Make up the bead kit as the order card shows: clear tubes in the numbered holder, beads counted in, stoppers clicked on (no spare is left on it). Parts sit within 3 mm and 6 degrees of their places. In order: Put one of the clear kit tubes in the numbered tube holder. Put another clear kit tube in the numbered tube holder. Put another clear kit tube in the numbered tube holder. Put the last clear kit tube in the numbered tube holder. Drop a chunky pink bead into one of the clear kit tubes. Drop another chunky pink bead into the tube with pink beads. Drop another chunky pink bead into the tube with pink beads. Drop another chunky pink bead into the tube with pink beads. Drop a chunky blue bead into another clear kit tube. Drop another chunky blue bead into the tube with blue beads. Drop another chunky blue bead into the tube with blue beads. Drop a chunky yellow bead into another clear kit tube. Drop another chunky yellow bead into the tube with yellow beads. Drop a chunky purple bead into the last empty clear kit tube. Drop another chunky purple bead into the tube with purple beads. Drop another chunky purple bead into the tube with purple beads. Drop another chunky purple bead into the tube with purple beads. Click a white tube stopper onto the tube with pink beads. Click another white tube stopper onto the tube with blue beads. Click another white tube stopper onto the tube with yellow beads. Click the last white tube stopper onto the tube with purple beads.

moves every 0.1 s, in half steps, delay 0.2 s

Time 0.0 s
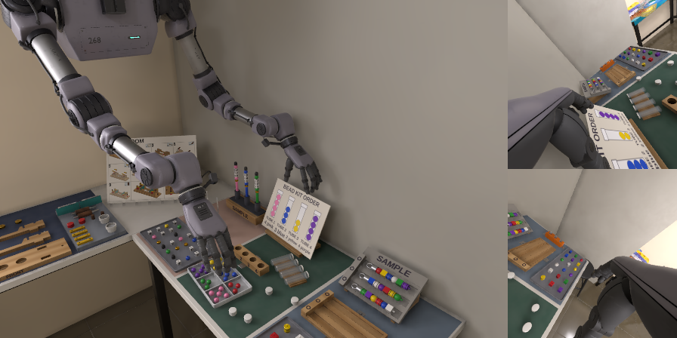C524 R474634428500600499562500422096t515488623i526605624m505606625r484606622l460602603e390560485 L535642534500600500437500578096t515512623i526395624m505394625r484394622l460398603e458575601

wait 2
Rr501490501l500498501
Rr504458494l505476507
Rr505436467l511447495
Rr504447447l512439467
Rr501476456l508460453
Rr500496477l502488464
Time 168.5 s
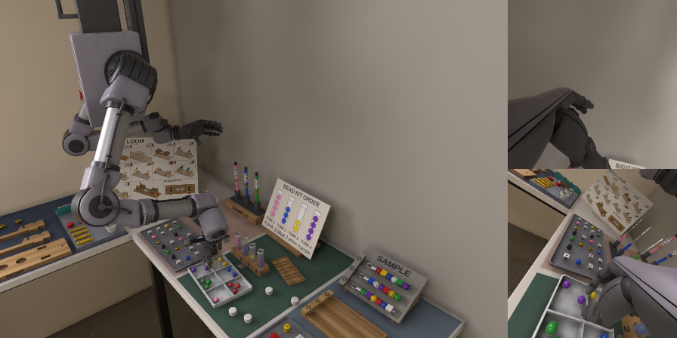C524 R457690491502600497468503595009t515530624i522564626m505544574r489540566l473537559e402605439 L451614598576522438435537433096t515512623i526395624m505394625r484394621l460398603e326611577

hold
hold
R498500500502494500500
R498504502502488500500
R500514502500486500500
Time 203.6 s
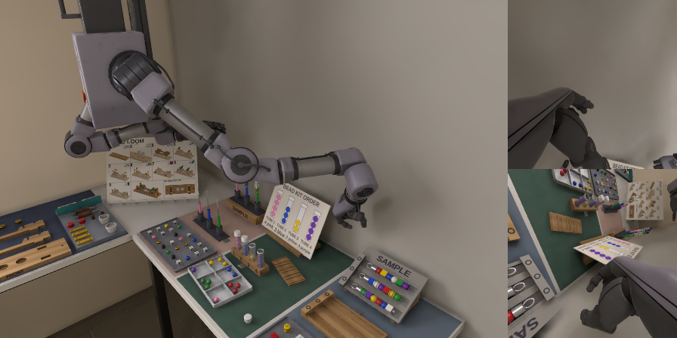C524 R575654487556580523429532562017t515524624i522569625m505544574r489540566l473538559e488594467 L456614593576522439435537433096t515512623i526395624m505394625r484394621l460398603e330611572

R483500514 B504488502
R479500517 B504488502
R479500517 B504487501
R479500515500502500500 B504486501
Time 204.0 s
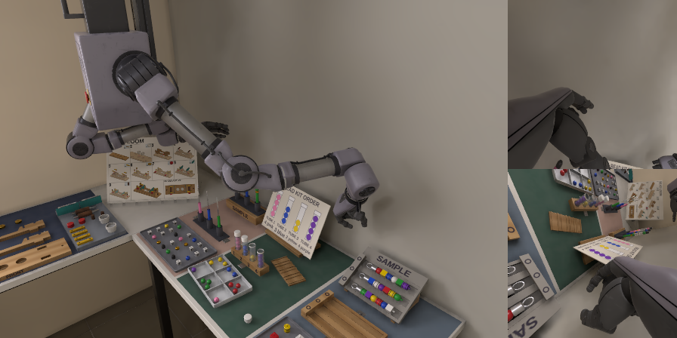C524 R575654488556580523429532562017t515524624i522569625m505544574r489540566l473538559e488598462 L459614590576522439436537433096t515512623i526395624m505394625r484394621l460398603e334611568

R479500515 B505486502
R477500517 B505485502
R476500522 B505484502
R477500517 B505484502
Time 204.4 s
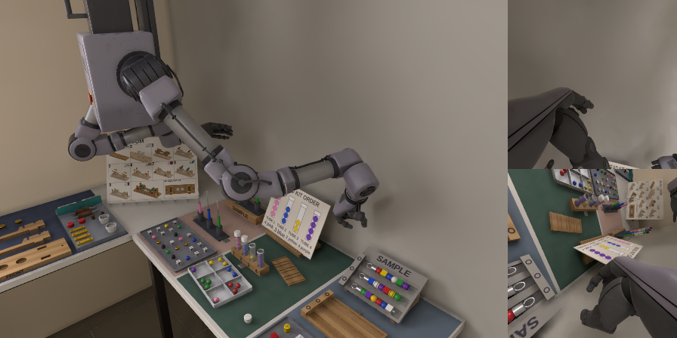C524 R575654487556579523429533562017t515524624i522569625m505544574r489540566l473538559e488602455 L463614586576522439436537433096t515512623i526395624m505394625r484394621l460398603e338611564

R476500520 B505484502
R476500522 B505484502
R476500520 B506484502
R474502520500502502500 B506484502
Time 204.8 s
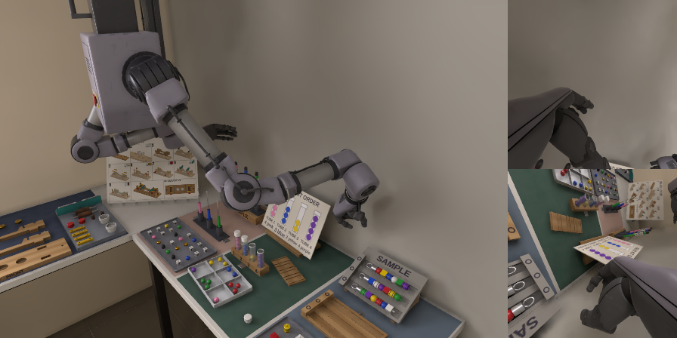C524 R575654488556579523429533562017t515524624i522569625m505544574r489540566l473538559e489605450 L468614581577522440436537432096t515512623i526395624m505394625r484394621l460398603e343611558

R476500522 B506484502
R476500520 B505484502
R474500520 B505483502
R474500520 B505483502
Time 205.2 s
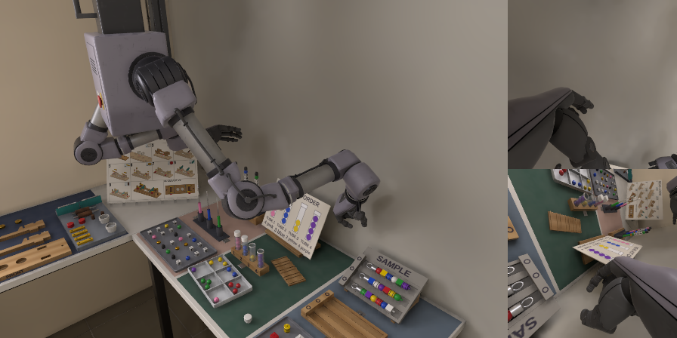C524 R576654488556580523429532562017t515524624i522569625m505544574r489540566l473538559e490608445 L473614577577522440437537432096t515512623i526395624m505394625r484394621l460398603e348611553

R476500520 B506483502
R476500520500502500500 B506484502
R476500522 B505484502
R476500520 B505484502
